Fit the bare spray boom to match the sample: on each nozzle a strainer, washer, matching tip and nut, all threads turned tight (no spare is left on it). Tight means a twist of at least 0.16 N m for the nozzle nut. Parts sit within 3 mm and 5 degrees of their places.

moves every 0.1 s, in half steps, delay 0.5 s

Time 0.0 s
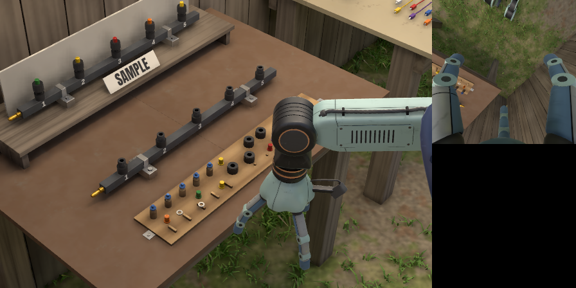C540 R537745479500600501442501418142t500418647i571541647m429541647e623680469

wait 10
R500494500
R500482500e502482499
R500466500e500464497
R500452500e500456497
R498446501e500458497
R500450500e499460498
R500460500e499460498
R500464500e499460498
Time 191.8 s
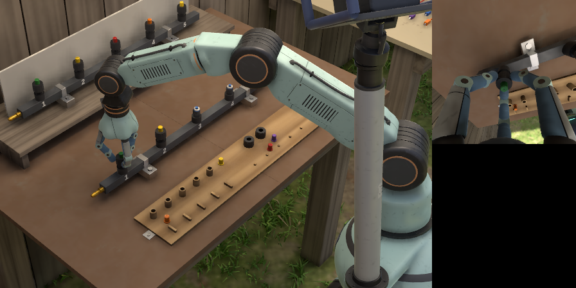C540 R447801590500600500600500496027t500478646i519511647m481511646e526710569

R500500500501394502500
R500500500500394503500t500498501
R500500500500394500500
R500500500500396500500m499500500
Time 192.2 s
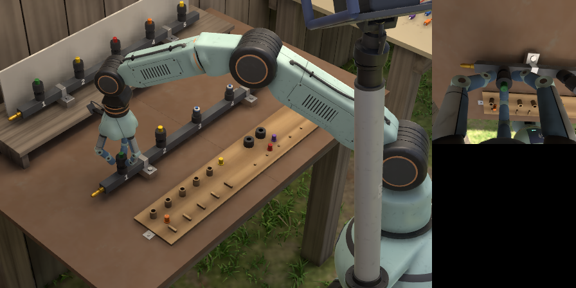C540 R446801590500600500582500557030t500476646i520512646m480512645e526710569

R500500500500394500500i501500501
R501500502500392500500
R500500500500394500500
R500500500500394500500
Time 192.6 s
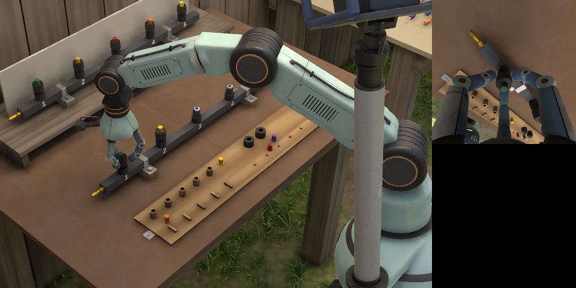C540 R446801590499600500526500597034t500475646i522513646m479513646e526710569

R500500500500392500500
R500500500500394500500
R500500500500392500500
R500500500501394502500
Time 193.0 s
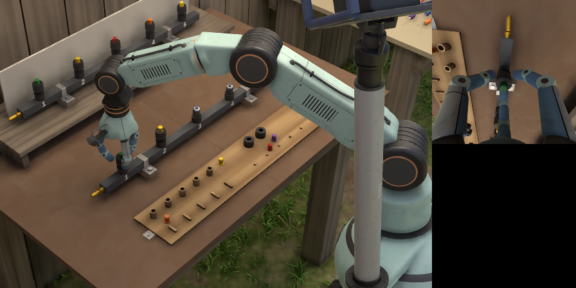C540 R447801590500600500450500587035t500475647i523513647m478513646e526710569

R500500500501394502500
R500500500500394500500
R500500500500394500500
R500500500500394500500
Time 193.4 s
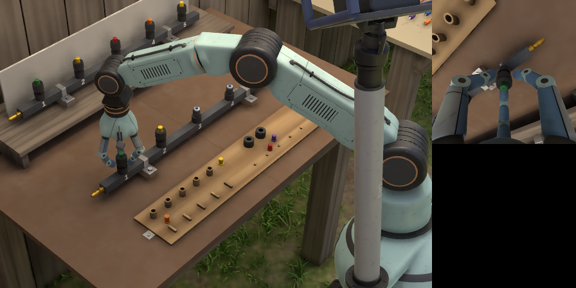C540 R447801590500600500403500525035t500475647i523513647m478513646e526710569

R500500500500396500500
R500500500500394500500
R500500500501394502500
R500500500501394502500
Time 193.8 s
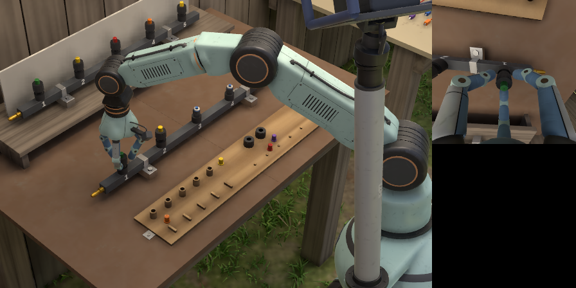C540 R447801590500600500420500440035t500475647i523513647m478513646e526710569

R500500500500400500500
R500500500500436500500
hold
hold
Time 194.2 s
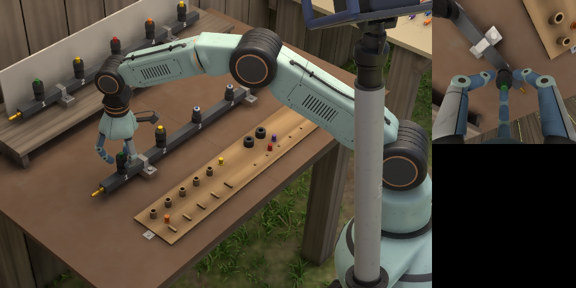C540 R447801590500600500477500403035t500475647i523513647m478513646e526710569

hold
R500500500500502500500t500505500i495497500m504498501
R500500500500504500500
R500500500500506500500t500505500i495497500m504498500
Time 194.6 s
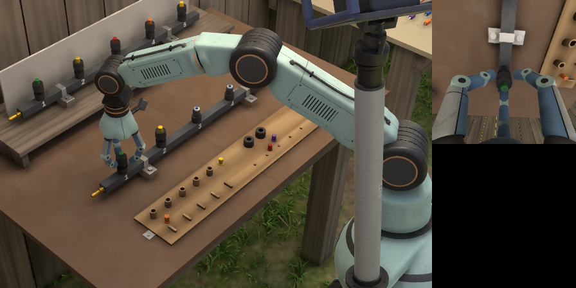C540 R447801590500600500543500410035t500475647i523513647m478513646e526710569

R500500500500508500500t500505500i495497500m505497500
R500500500500508500500t500501500i499499500m505497500
R500500500500516500500t500508496i489494494m510494495
R500502500500552500500t500516492i479489488m520488488
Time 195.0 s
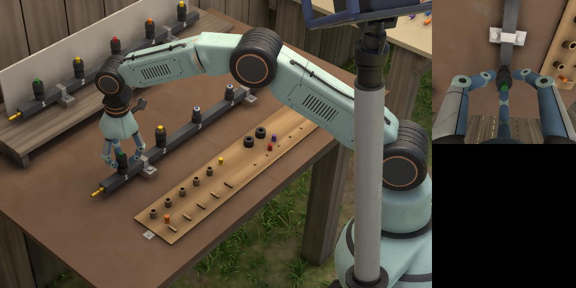C540 R447801590500600500542500409029t500478647i520512647m480512647e526710569

R500502500500588500500t500517491i478489487m520488487
R500500500499602498500t500515493i480490489m518489489
R500500500499606498500t500517492i478488487m520487487
R500500500500608500500t500519491i476487485m523486485
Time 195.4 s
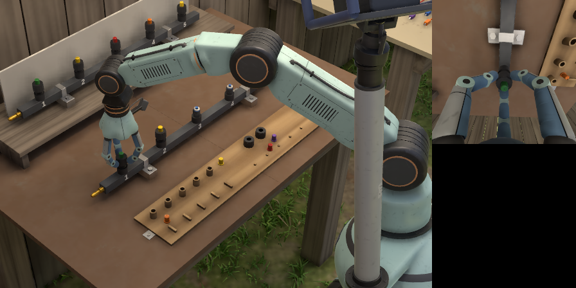C540 R447801590500600500534500406025t500479647i518510647m483511648e526710569

R500500500500608500500t500521489i473486482m525484483
R500498500500608500500
R500498500499608498500i473486483
R500498500499608498500
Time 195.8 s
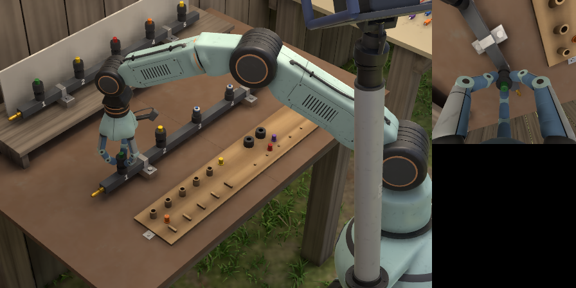C540 R446801590500600500465500406023t500481646i517510647m483510647e526710569

R500500500500608500500
R500498500500606500500
R500498500500606500500
R500500500500608500500
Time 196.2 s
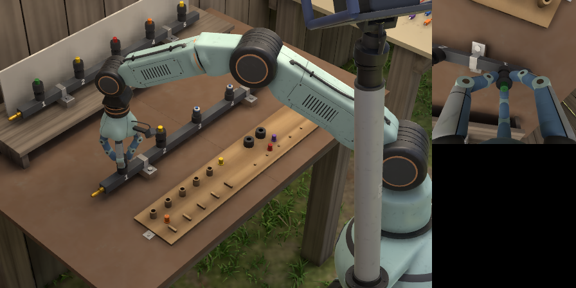C540 R447801590500600500408500460023t500481646i517509646m483510646e526710569

R500498500500608500500
R500498500500606500500
R500498500500608500500
R499498498500610500500i472489483m522482483
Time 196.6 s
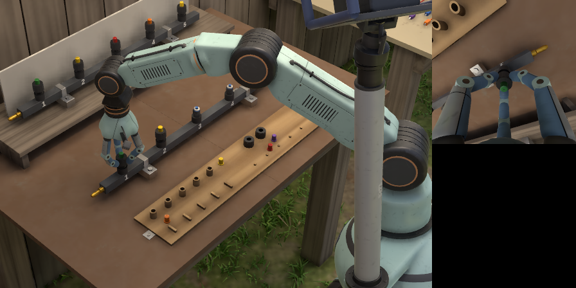C540 R447801590500600500407500538023t500481646i517509646m483510646e526710569

R497498500498608501500i470491483m520480484
R500498500500608500500i469495483m518476483
R500498500500602500500i469499484m516471483
R498498501500564500500i468502484m514469483
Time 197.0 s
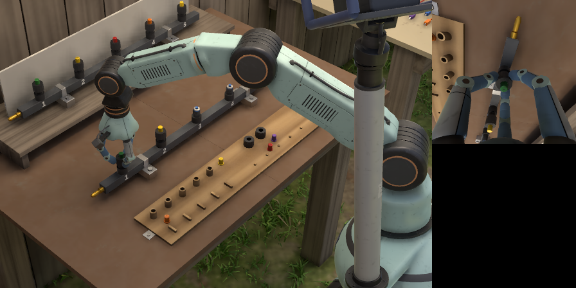C540 R447801590500600500463500593023t500481646i520506646m486513646e526710569

R503498500500524500500t501520489i470505485m513467483
Rt501520489i471507486m512465482
Rt501520489i471508487m512463482
Rt501516493i477505491m510471488
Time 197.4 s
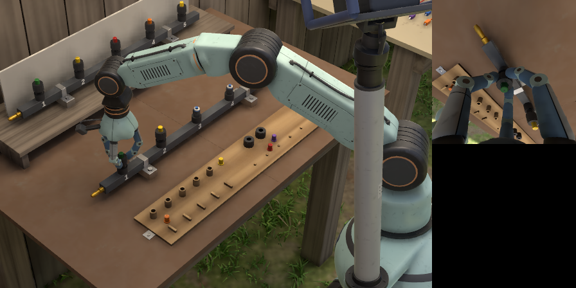C540 R446801590500600500539500592022t500482646i518499645m490518645e526710569

Rt500506498i493500498m505491497
Rt500499500i501500500m499501500
R504498499t500497500i502502500m497502500
Rt500496499i503503499m495501500
Ri501503499m496501500
hold
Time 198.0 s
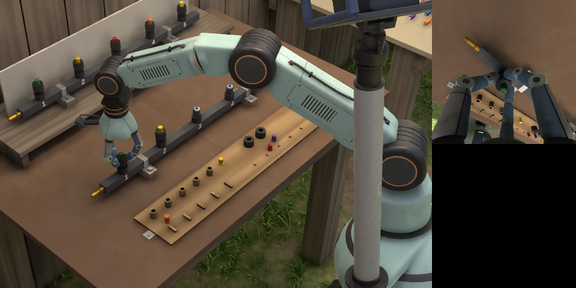C540 R446801590500600500548500588022t500481646i517499645m490519645e526710569

Rt500500501i500502500
Rt500501500
R500492500
R500484500
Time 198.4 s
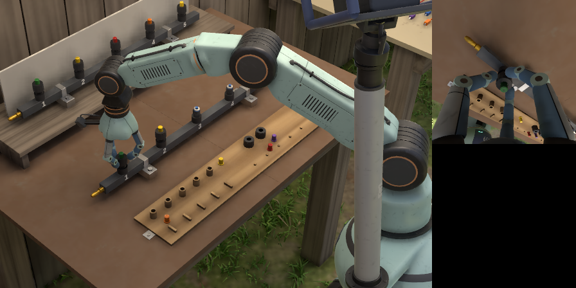C540 R446801590500600500549500587030t500477646i522500644m487521645e526710569

R500472500
R502462499
R506458495t500499501i501505501m497496501
R514464485t500498501i500507502m495494501
R527480471i500508502m494493501
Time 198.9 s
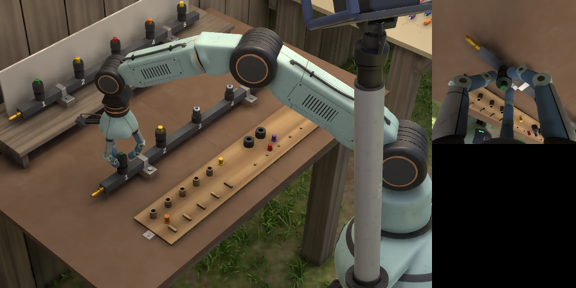C540 R446799590500600500549500587031t500478646i522502644m486521645e526709569

R540498454i500506501
R553518440t500499500m497497500
R563534432
R566542429i500501500m499499500
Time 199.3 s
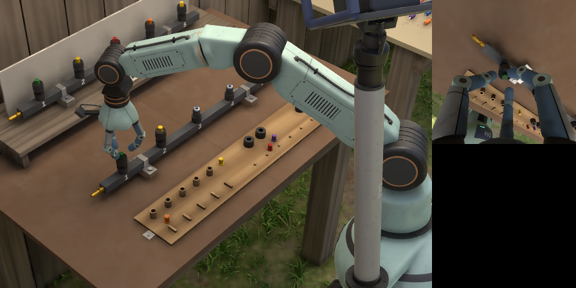C540 R448791589500600500549500587031t500477646i522506645m483518646e529704568

R564544430499498498500
R561544433
R553542440
R546538449
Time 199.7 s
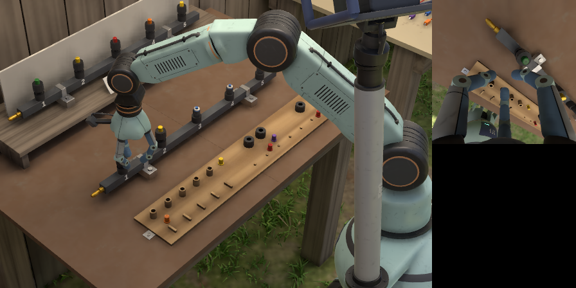C540 R457793579500600500549500587033t500476646i522511646m479513646e534696564

R535534461
R520526477500500500500
R511520488
R505510496
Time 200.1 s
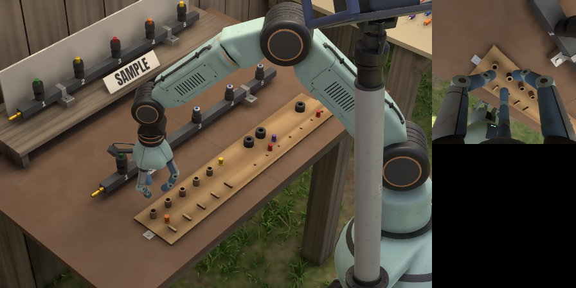C540 R471804562500600500548500588033t500475646i521512646m479513646e540688558

R502504499
R500502500
hold
hold
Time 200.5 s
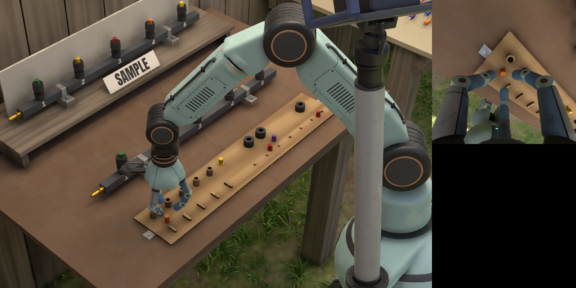C540 R477810556500600500548500588033t500475646i521512646m479513646e540687556

hold
R500510500t500505500i496498500m504498500
R498520501
R498528501t500502500i498499500m501499500
R499530498t500505498i493496497m507496497
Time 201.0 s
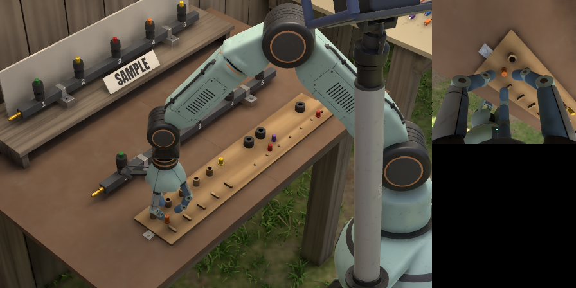C540 R477810556500600500548500588033t500475646i521512646m479513646e540688556

R499524498t500501500i499500500m500499500
R500516500t500505499i494497498m506496498
R501508502t500508497i491495496m509494496
Rt500498501i502501501m499501501
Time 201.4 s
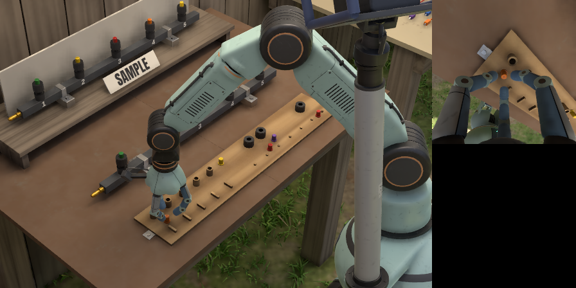C540 R477813556500600500548500588026t500479646i519511646m482511646e539689556

hold
Ri507504503m493504503
Rt500503501i499499502m501499502
Ri497498501m503498501
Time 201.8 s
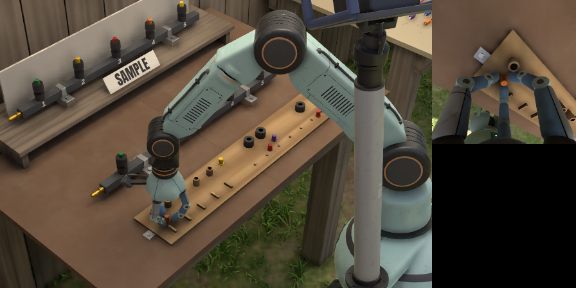C540 R477818556500600500548500588014t500484645i513508644m487507644e536692556

Rt500506500i496498500
Rt500506500i495497500m505497500
Rt500506500i495497500m505497500
Rt500506500i495497500m505497500
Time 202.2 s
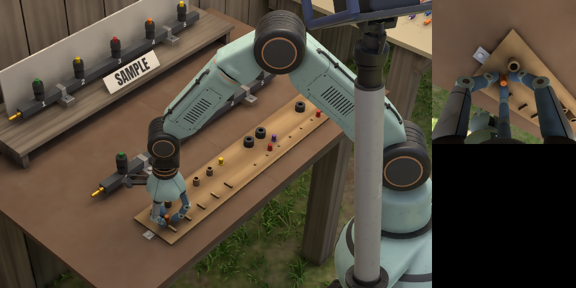C540 R477818556500600500548500588023t500481647i517510646m483510647e536692556

Rt500502499i498499499m503499499
Rt500505496i493496495m508496495
Rt500509494i488493492m513493492
Rt500511494i485491491m515491491
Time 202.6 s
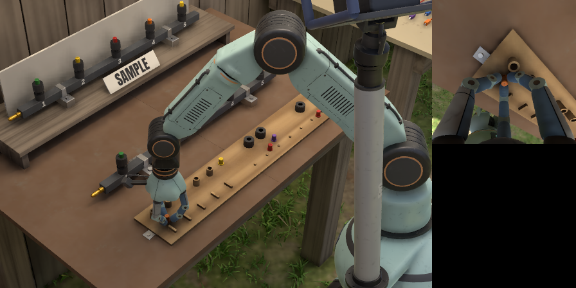C540 R477818556500600500548500588010t500488647i512507647m488507647e536692556

Ri486492492
R500496500m514492491
R499492498
R499488498
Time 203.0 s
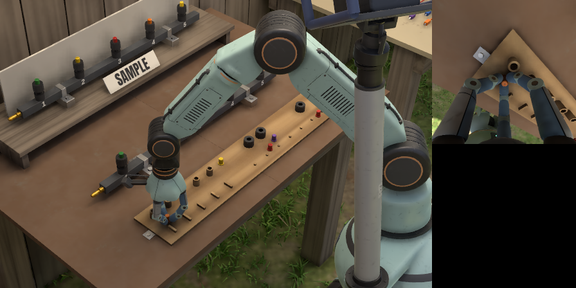C540 R477818556500600500548500588008t500489647i511506647m489506647e536692556

R501484502500498500500
R505476512500484500500
R510472526500470500500
R516468552500464500500
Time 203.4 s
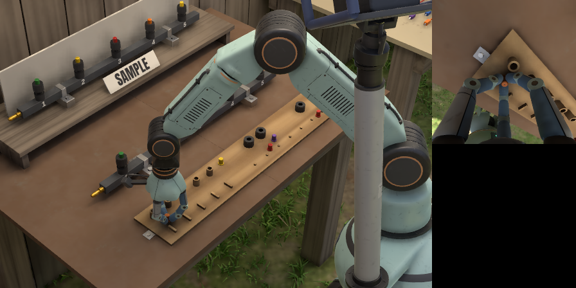C540 R477817556500600500548500588007t500490646i511506646m490505647e536691556

R523466575500464500500
R530468588500464500500
R532472594500464500500
R532474597502464499500
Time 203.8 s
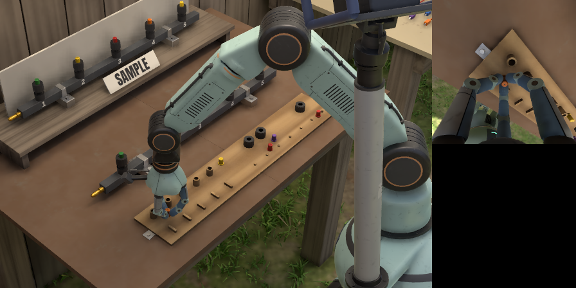C540 R478812559500600500537500593007t500490646i511506646m490505647e539688557

R532476597502462499500
R532478597502462499500
R533480599500462500500
R532480597500464500500
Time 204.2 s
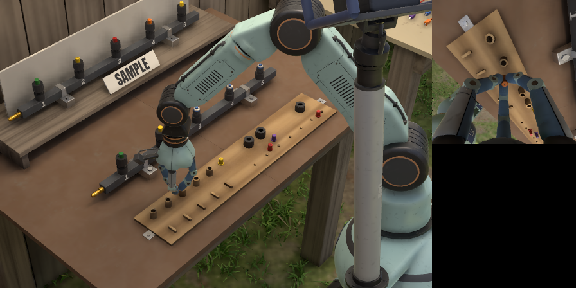C540 R484806577499600500511501599007t500490646i511506646m490505647e546684564

R532482597502464499500
R532482597503462500500
R533482599501462502500
R533480599502464499500
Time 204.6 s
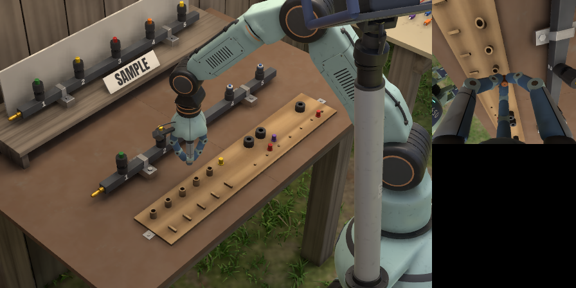C540 R491801598500600499483501599007t500490646i511506646m490505647e552682572

R532482597502464499500
R532484597502462499500
R534484596500464500500
R535482600501462502500
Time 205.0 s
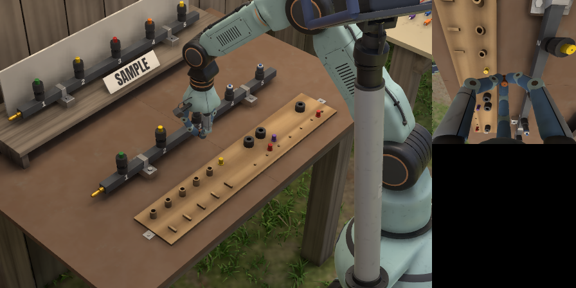C540 R498797619499600500457500590007t500490646i511506646m490505647e556682579

R533484599503462500500
R531486593502464499500
R527490585502464499500
R524492572501464502500
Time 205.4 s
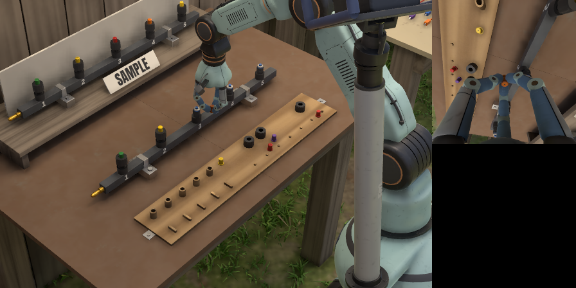C540 R505793637500600499437500577007t500490646i511506646m490505647e558684585

R518496554501468502500
R512500535502480499500
R506504522m514494492
R502506509
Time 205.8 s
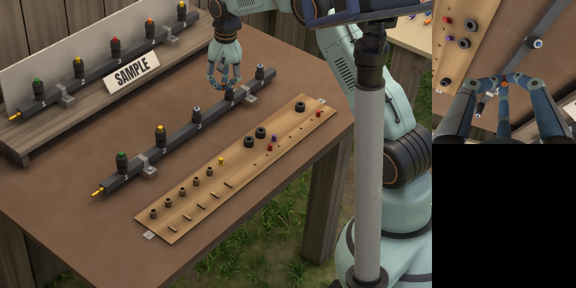C540 R513790660500600499416500554007t500490646i511506646m490505647e560691597

R501504502
hold
R500502500
hold
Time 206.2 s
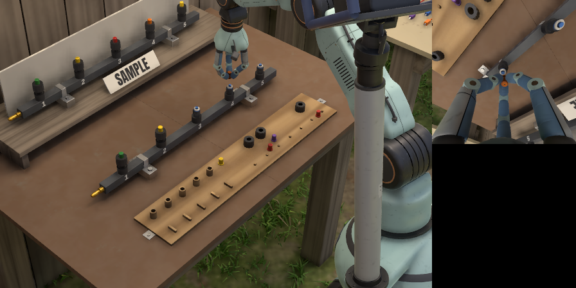C540 R516789668500600500409500541007t500490646i511506646m490505647e561694601

hold
hold
R502510499
R502520499
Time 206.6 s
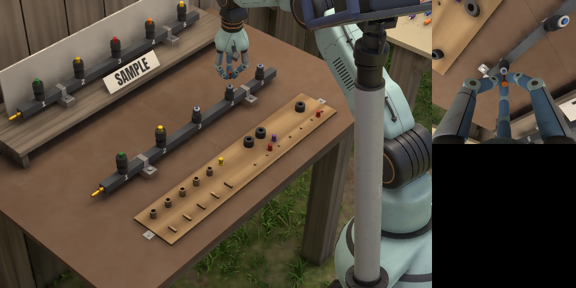C540 R516790669500600500409500541007t500490646i511506646m490506647e561695602

R502526499
R502528499
R500524500
R500516500
R500508500
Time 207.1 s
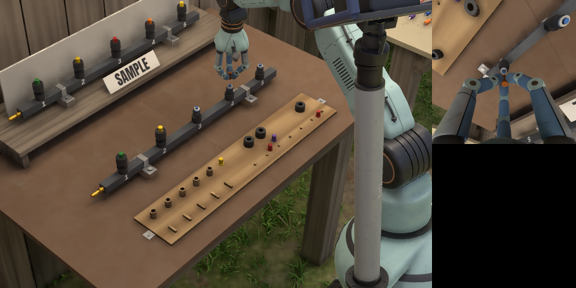C540 R516792669500600500409500541007t500490646i511506646m490506647e561696602

hold
hold
hold
Rt500507497i490494494m511494494
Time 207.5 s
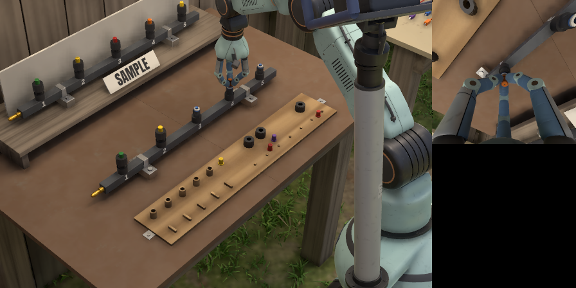C540 R516797669500600500409500541007t500490646i511506646m490506647e560697603

Rt500503499i496498498m504498498
Rt500499500i501501500m499501500
Rt500497500i503502500m497502500
Rt500495500i504502500m496503500
